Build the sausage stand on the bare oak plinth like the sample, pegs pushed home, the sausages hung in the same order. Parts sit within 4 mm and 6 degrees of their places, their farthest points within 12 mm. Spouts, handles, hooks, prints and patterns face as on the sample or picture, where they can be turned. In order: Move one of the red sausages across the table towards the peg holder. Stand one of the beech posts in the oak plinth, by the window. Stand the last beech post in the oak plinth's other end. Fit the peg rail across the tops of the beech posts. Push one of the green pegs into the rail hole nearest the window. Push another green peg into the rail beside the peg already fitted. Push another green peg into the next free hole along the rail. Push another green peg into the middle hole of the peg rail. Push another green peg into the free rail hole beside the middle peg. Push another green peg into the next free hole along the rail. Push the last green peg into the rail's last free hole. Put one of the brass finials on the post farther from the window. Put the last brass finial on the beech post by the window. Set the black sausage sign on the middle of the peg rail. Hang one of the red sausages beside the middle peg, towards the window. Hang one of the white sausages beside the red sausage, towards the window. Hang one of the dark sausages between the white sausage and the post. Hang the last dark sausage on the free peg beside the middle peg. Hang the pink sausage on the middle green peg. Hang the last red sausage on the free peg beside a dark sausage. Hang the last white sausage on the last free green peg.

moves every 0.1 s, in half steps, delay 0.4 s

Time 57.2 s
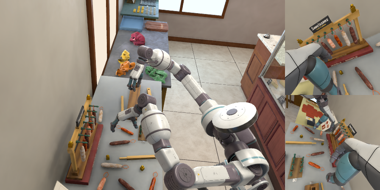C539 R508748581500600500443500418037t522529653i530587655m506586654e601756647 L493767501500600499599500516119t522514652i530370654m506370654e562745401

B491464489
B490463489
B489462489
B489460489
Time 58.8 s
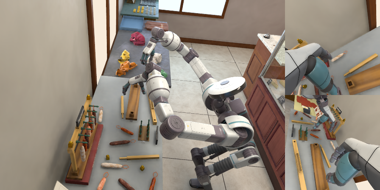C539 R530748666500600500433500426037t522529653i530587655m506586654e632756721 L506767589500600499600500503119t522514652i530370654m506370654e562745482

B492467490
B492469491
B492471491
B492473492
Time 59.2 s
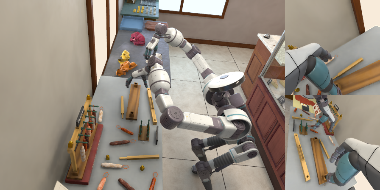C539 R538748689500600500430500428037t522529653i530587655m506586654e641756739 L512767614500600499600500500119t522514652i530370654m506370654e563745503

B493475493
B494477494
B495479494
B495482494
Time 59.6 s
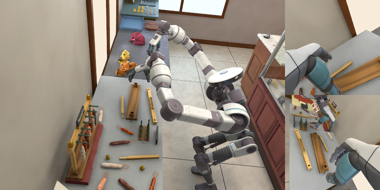C539 R545748707500600500428500430037t522529653i530587655m506586654e649756754 L516767632500600499600500497119t522514652i530370654m506370654e565745520

B496485495
B497488497
B498491498
B498494498
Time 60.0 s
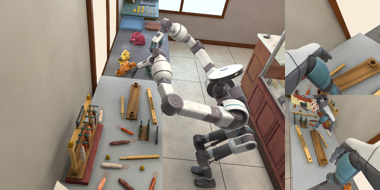C539 R550748718500600500427500432037t522529653i530587655m506586654e656756765 L520767643500600499600500495119t522514652i530370654m506370654e567745533

B499496498
hold
hold
hold
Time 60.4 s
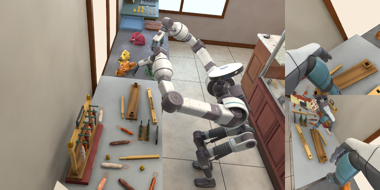C539 R553748726500600500426500432037t522529653i530587655m506586654e659756771 L522767651500600499600500494119t522514652i530370654m506370654e568745540

L493508492t500499500i500501500m500501500
L484518486500498500500t500496501i500504501m500505500
L469534472500496500500t500493501i500507501m500508500
L457546460500496500500t500491501i500509501m500510500
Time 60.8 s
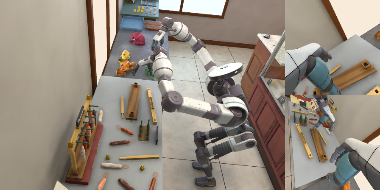C539 R554748727500600500426500433037t522529653i530587655m506586654e660756772 L522767652500600499600500494119t522514652i530370654m506370654e568745541

L448556451500494500500t500489500i500510500m500511500
L444560450500494500500t500489500i500510500m500511500e498534462
L442562449500494500500t499489500i500510500m500511500e500532462
L445558448502494501500t499489500i500511500m500511500
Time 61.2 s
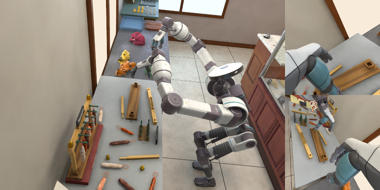C539 R554748727500600500426500433037t522529653i530587655m506586654e660756772 L518772648500600499600500496111t522508653i530376655m506376654e567748539

L445560448502494501500t500489500i500511500m500511500
L443560447500494500500t500489500i500510500m500511500
L444562450500494500500t500490500i500510500m500511500
L444560450499494502500t500490500i500511500m500511500e504532469
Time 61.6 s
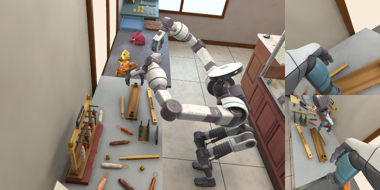C539 R553748726500600500426500433037t522529653i530587655m506586654e660756772 L506784637500600499600500500085t521495653i530389655m506390654e567755531

L446562450499494502500t500491500i500511500m500511500e504530473
L448558451499494502500t500491500i500511500m500511500e504528478
L459554461t500491500i500506500m500505500e505524480
L472558474500498500500t500501500i500502500m500501500
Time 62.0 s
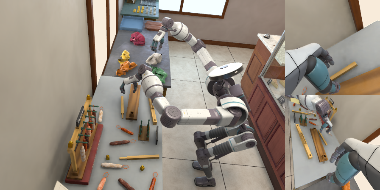C539 R553748726500600500426500433037t522529653i530587655m506586654e660756772 L495795628500600500600500504061t521483653i530401655m506402655e567764524

L485542489t501494499i500507499m500503499
L495528496t501500500i500502500m500502500
Lt500496500
Lt500493499i500504499m500502500
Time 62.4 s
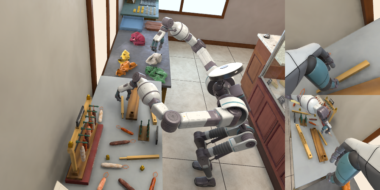C539 R554748726500600500426500433037t522529653i530587655m506586654e660756772 L484809617500600499600500507036t521471653i530414655m506414655e567770519

Lt499500500i500499500m499500500
L500500500t500500501
Lm500499500
L501504503
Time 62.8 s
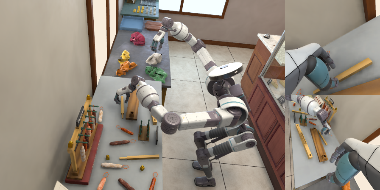C539 R553748727501600500426500433037t522529653i530587655m506586654e660756772 L483814616500600500600500508032t522469653i530417655m506416654e567773518

L502506505502498501500t500499500
L504512506
L504518506
L502526505
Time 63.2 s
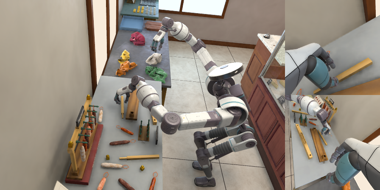C539 R553748726500600500426500433037t522529653i530587655m506586654e660756772 L483814616500600500600500508031t521468654i530416655m505416654e568773518

L501528503
L500528500
L501528498
L500528500e501508498
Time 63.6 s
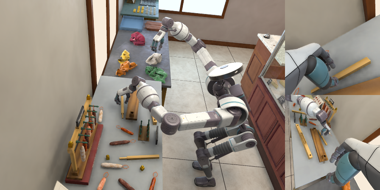C539 R554748726500600500426500433037t522529653i530587655m506586654e660756772 L484817618500600500600500509031t521468654i530416655m506416654e567775519

L500526500e501504498
L500516500
L500510500
L500504500
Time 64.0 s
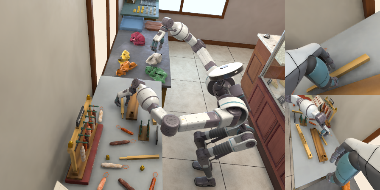C539 R554748726500600500426500433037t522529653i530587655m506586654e660756772 L484823618500600500600500509031t521468654i530416655m506416654e567778519

Lt500497499i500502500m500501500
Lt500493499i500505500m500505500
L500498500t500494500i500505500
Li500506500m500505500
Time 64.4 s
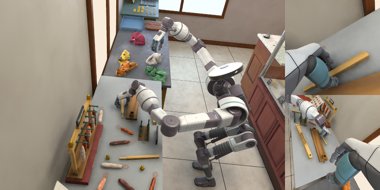C539 R553748726500600500426500433037t522529653i530587655m506586654e660756772 L484827618500600500600500509031t521468654i530416655m506416654e567779518

L498500499t500497500i500506500m500505500
Lt500496500i500506500m500505500
Lt500500499i500501500m500505500
Lt500496499i500504499m500501500
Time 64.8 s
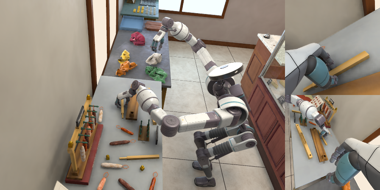C539 R554748726500600500426500433037t522529653i530587655m506586654e660756772 L484827618500600500600500509022t521463653i530420655m506420654e567779518

Lt501488496i500508497m500502498
Lt502480494i500512495m500504497
Lt502479493i500513495m500505497
L500498500t502480494
L500490500
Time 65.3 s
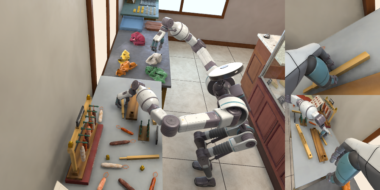C539 R554748726500600500426500433037t522529653i530587655m506586654e660756772 L483826618500600500600500509018t521463654i530424655m506424655e567779518

L502480501
L502464501
L501450503499502502500
L503444508496504505500
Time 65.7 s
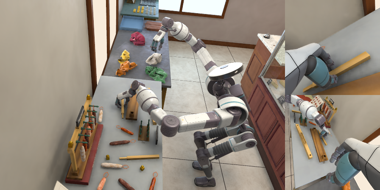C539 R553748726500600500426500433037t522529653i530587655m506586654e660756772 L483827618500600500600500509015t521460653i530425654m506424654e567779518

L508450517492508507500e497464512
L514456531485514513500
L519464540481520518500
L522466548480522519500
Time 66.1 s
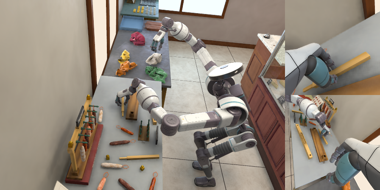C539 R553748726501600500426500433037t522529653i530587655m506586654e660756772 L484820618499600500600501508015t521460653i530425654m506424654e567777519

L523470546479522521500
L524470547479522521500
L523472546479522521500e498464528
L521470545479522521500
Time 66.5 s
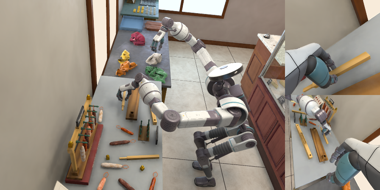C539 R553748726501600500426500433037t522529653i530587655m506586654e660756772 L486810623490599491599510498015t521460653i530425654m506424654e567770522

L523470546477524520500
L524470544479524521500
L524472544479522521500
L524470544479522521500e502466525
